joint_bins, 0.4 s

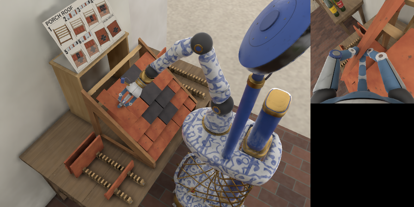R joints 10 22 18 120 85 39 9, 534 226 1057, 36 75 -56, 40 -67 -63, 3, tips 0 -17 146, 4 4 146, -5 4 146. Torso joints 570. Base. Camera -111 886 2173, 34 -53 -78, -85 -53 -1

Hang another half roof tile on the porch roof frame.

128 135 128 126 134 126 121 63 128 128 128 128 128 128 128 128 128 128 128 128 128
